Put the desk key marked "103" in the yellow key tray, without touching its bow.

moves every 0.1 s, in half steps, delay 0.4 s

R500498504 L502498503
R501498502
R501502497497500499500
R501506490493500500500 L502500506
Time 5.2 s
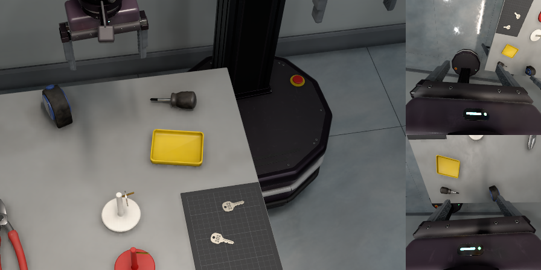C555 R468724444500600500403500474110e441633510 L566688441500600500403500474110e608616506

R501512483486502500500e489528502
R500516474481502500500e483542503
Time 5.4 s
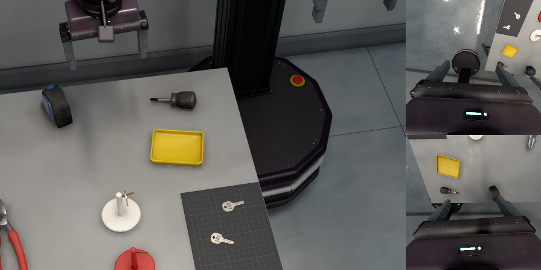C555 R468724444500600500403500474110e441633510 L566688440500600500403500474110e607616506

R499520465478504499500e484550501
R501522457476506499500e483556503
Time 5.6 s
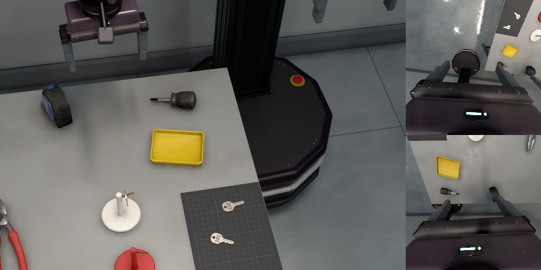C555 R468724442500600499403500474110e441633510 L566688440500600500403500474110e607616506

R504524450471508499500e483568506
R508522445467510500500e485574507
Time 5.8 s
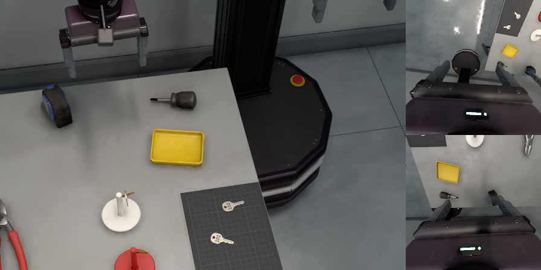C555 R468726440500600493403499475110e440636510 L566688441500600500403500474110e607616506

R511520443467514500500e490584506 Le493504497
R511516443465518501500e496594505 Le494504499
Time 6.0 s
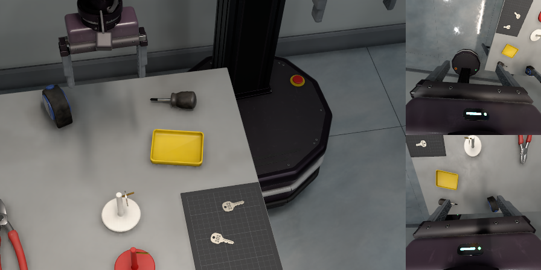C555 R468729435500599485403497477110e438641511 L566688441500600500403500474110e607616506

R511516446465522501500e503600505
R516512447467524500500e511602502
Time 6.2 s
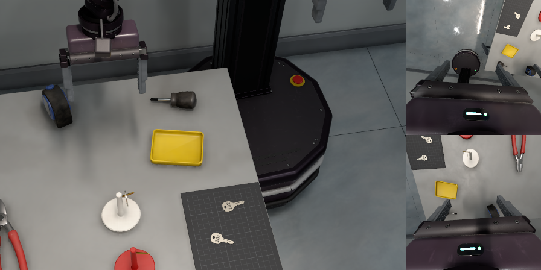C555 R468731431500597477402495479110e436649512 L566688441500600500403500474110e607616506

R518508453468526499500e522604501
R519506459471530499500e529602498
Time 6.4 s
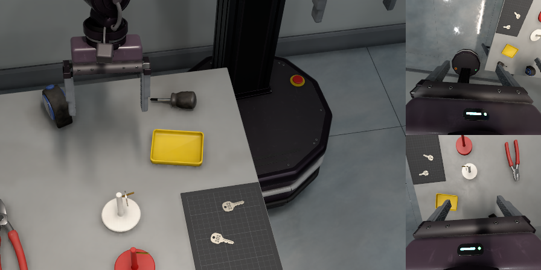C555 R469733424499594465401493485110e435657512 L566688441500600500403500474110e608616506

R520502468476532499500e537598495
R523500476478532499500e543592494
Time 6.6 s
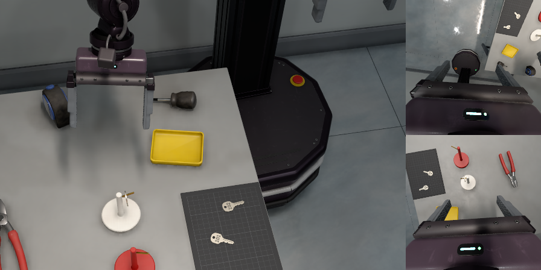C555 R470736416494587451400492497110e435668513 L566688441500600500403500474110e608616506

R524500485483532499500e548586493
R525500494487530499500e551574491
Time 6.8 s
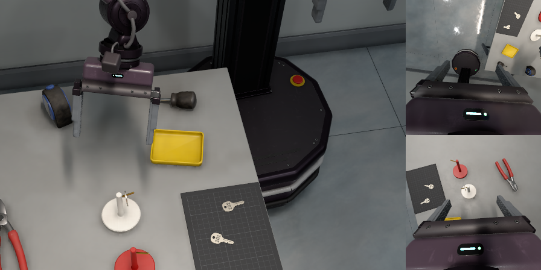C555 R472737410489581442401492508110e437679513 L566688441500600500403500474110e608616506

R523500499491528496500e552564493
R524500504493526497500e550554492
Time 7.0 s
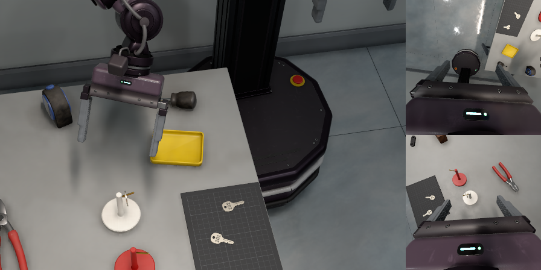C555 R474737407482576437402494521110e441689513 L566688441500600500403500474110e608616506

R523498507496524498500e546542490
R521498510497520499500e540530491
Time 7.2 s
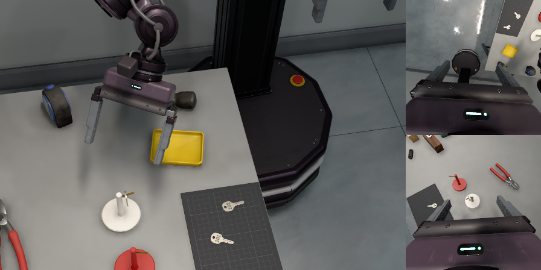C555 R477738405475572436406496533110e446699512 L566688441500600500403500474110e608616506

R519498512500516500500
R514498510500512500500
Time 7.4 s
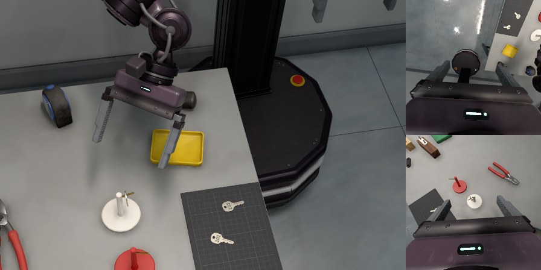C555 R479738405469571437410499543110e452706512 L566688441500600500403500474110e607616506

R509498506
R505498504500502500500
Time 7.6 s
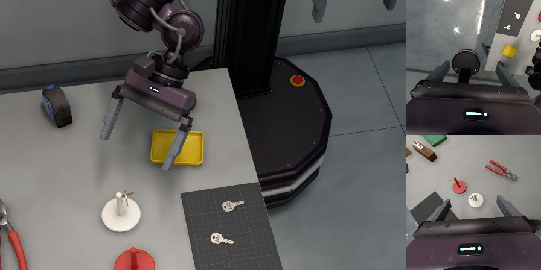C555 R481738405464571439414500550110e458712511 L566688441500600500403500474110e607616506

hold
hold
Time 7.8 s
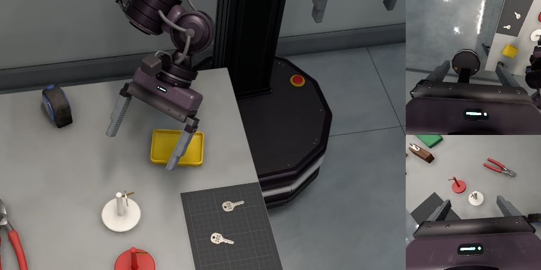C555 R483738406461571441417500555110e462715510 L566688441500600500403500474110e607616506

hold
hold
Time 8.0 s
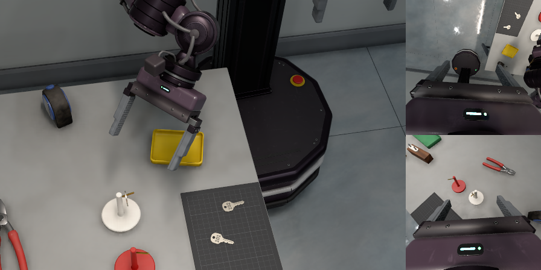C555 R484738406460571442417500556110e463716510 L566688441500600500403500474110e607616506

hold
R502496506
R503494508
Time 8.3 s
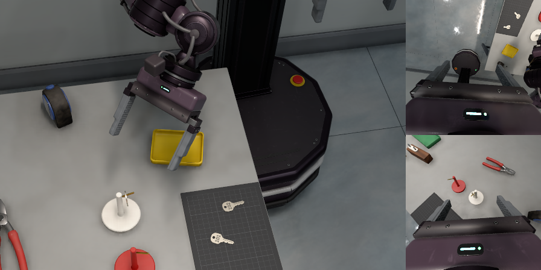C555 R484738406460571442418500557110e463716510 L566688441500600500403500474110e607616506

hold
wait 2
R503510498498510501460
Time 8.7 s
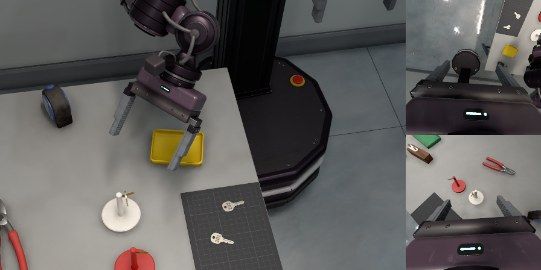C555 R484738406460571442418500557110e463716510 L566688441500600500403500474110e607616506

R505524492498522504460
R505532490496530505460
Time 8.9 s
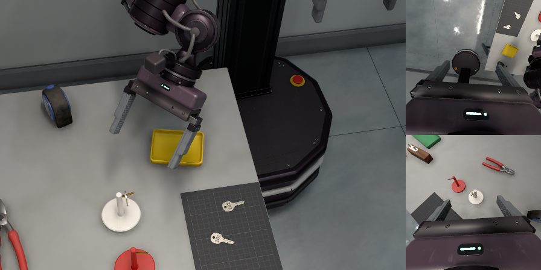C555 R484738407460571442418500557110e464717510 L566688441500600500403500474110e607616506

R507536489494532506500
R508538490494532506500
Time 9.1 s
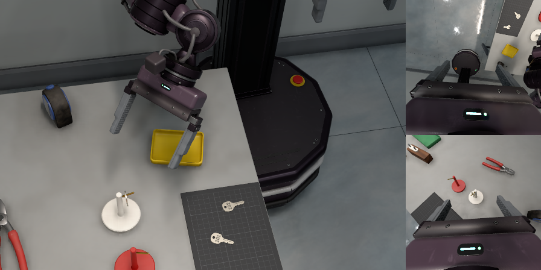C555 R484738407459571442418500557110e464717510 L566688441500600500403500474110e607616506

R506538491496534505460
R507538493496534505460
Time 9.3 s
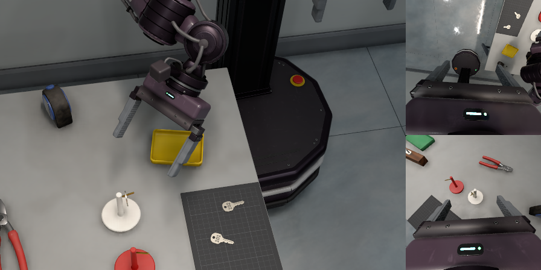C555 R485742406453570446424499565110e463715507 L566688441500600500403500474110e607616506

R509538492496534505469
R509538492496534505500
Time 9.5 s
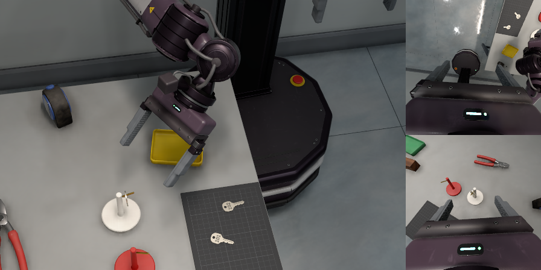C555 R485746404444567451433499574093e464713503 L566688441500600500403500474110e607616506

R509536492494532506500
R507530493496526505500
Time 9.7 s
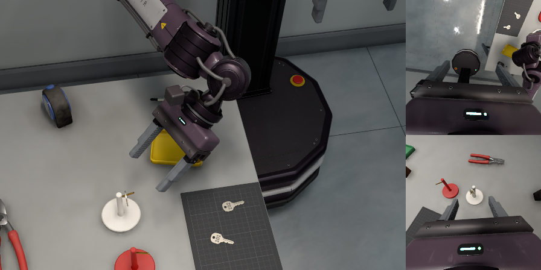C555 R486751403437566458444499583070e467711498 L566688441500600500403500474110e607616506

R507522496498520504500
R506510501
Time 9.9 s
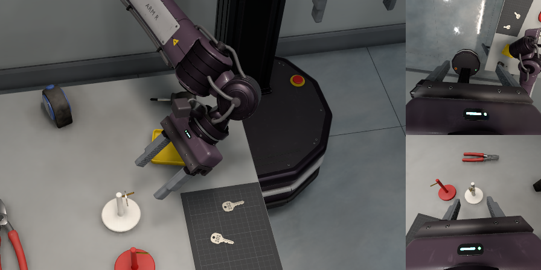C555 R486755401431564466456499590056e472711493 L566688441500600500403500474110e607616506

R504500502498502501500
hold
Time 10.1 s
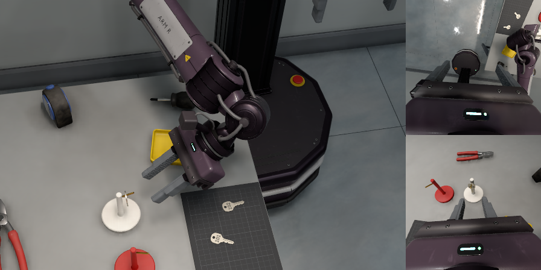C555 R487760400425561474467500594040e477710488 L566688441500600500403500474110e607616506

hold
hold
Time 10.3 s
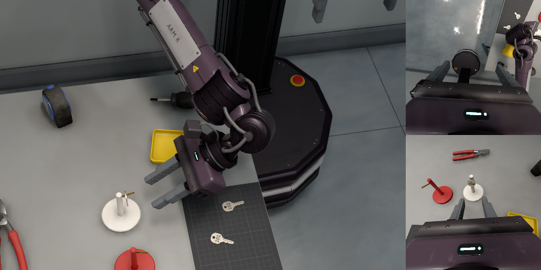C555 R488762399423560479473499596040e482709485 L566688440500600500403500474110e607616506

hold
R491504501500504500486
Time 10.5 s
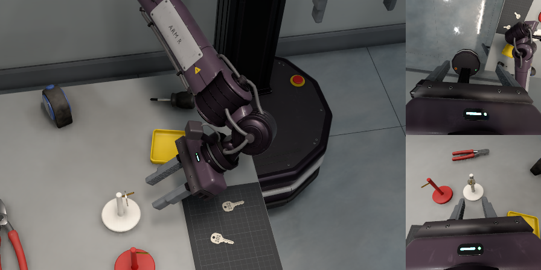C555 R488762399423560479473500596040e482709485 L566688441500600500403500474110e607616506

R481510496500506500500
R474512493500506500500
R472512494500506500500
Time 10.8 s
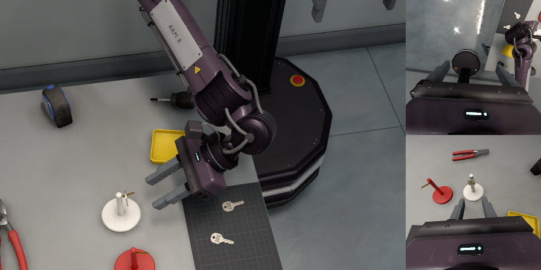C555 R488762399423560478473500596040e482709485 L566688441500600500403500474110e607616506

R473510495
R479506497
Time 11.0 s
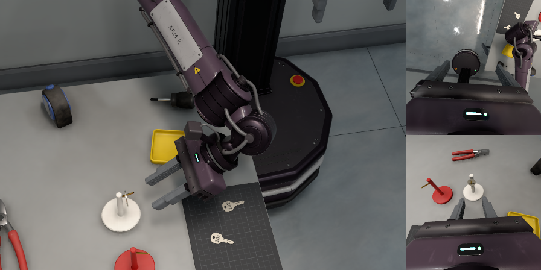C555 R488762399423560479473500596040e483709485 L566688441500600500403500474110e607616506

R482504497
R486502500
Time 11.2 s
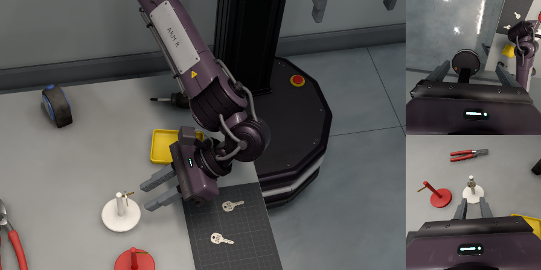C555 R484764398422560481477500597026e483708484 L566688441500600500403500474110e607616506

R491498501
R498498504
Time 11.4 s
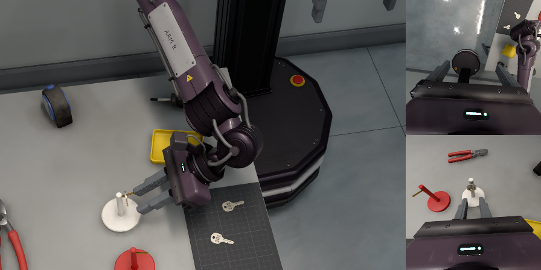C555 R482765397422560483478500598026e483708483 L566688441500600500403500474110e607616506

hold
R502498503500500500474
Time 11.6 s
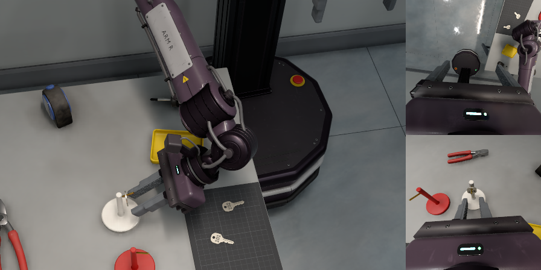C555 R479767397422560483478500598026e482707483 L566688441500600500403500474110e607616506

hold
hold
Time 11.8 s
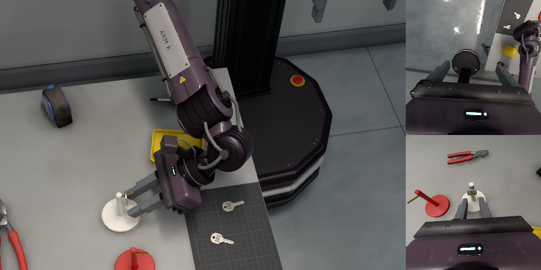C555 R478767396422560483478500598026e482707483 L566688441500600500403500474110e607616506

hold
hold
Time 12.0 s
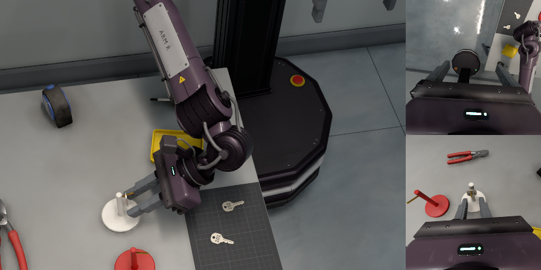C555 R477767396422560483478500598026e482707483 L566688441500600500403500474110e607616506

hold
hold
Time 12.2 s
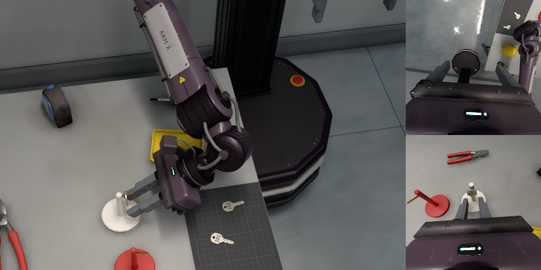C555 R478767396422560483478500598016e482707483 L566688441500600500403500474110e607616506

hold
hold
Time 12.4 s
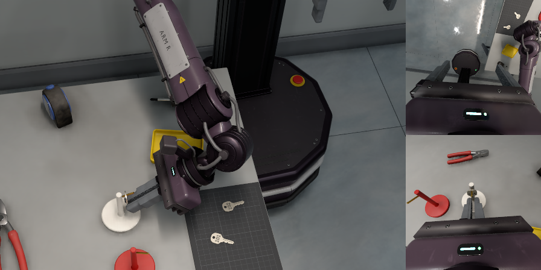C555 R478767396422560483478500598005e482707483 L566688441500600500403500474110e607616506

hold
Re504504502
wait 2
Re510506501
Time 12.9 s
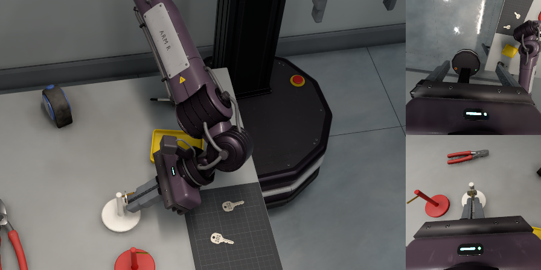C555 R478767396422560483478500598005e482707483 L566688441500600500403500474110e607616506

hold
hold
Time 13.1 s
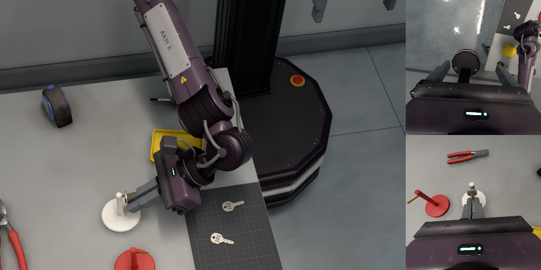C555 R478767396422560483478500598005e482708484 L566688441500600500403500474110e607616506

Re520504494
hold
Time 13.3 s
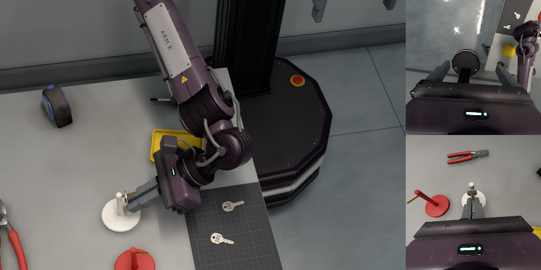C555 R477767396422560483478500598005e482708484 L566688441500600500403500474110e607616506

Re526504493
Re532504491
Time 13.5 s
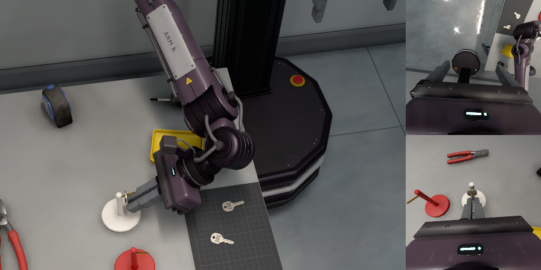C555 R478767396422560483478500598005e482709485 L566688441500600500403500474110e607616506

R510494505
R521488508
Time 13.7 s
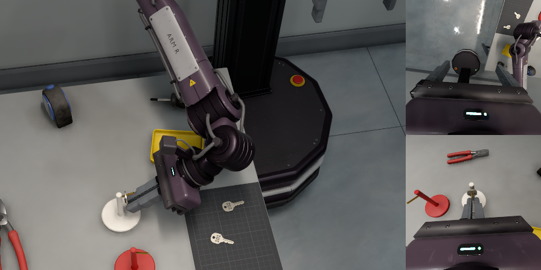C555 R478767396422561483478500598005e483709485 L566688441500600500403500474110e607616506

R527486509
R528486511
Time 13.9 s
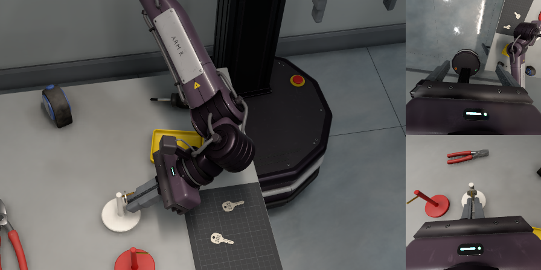C555 R477767396422560483478500598005e485710484 L566688441500600500403500474110e607616506

R526490514497504492500
R519496519498508482500
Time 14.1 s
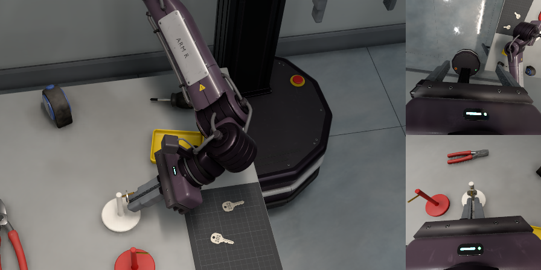C555 R479766397422560483478500598005e486710484 L566688441500600500403500474110e607616506

R513500525497510473500
R513500527495512470500
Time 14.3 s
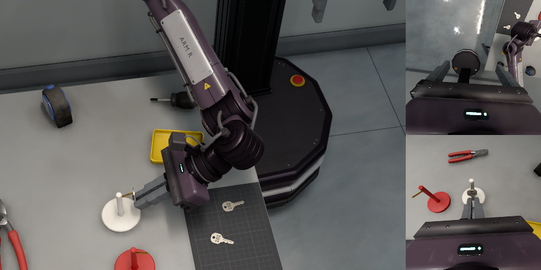C555 R482765397422560483478500598005e487710483 L566688441500600500403500474110e607616506

R511502529496512467500
R513502527495512465500
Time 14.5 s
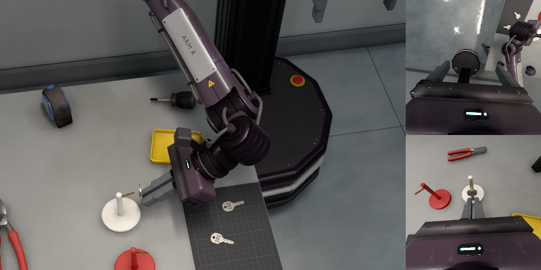C555 R485765399424563483480502598005e487710483 L566688441500600500403500474110e607616506

R514500529495512465500
R515500528496512467500
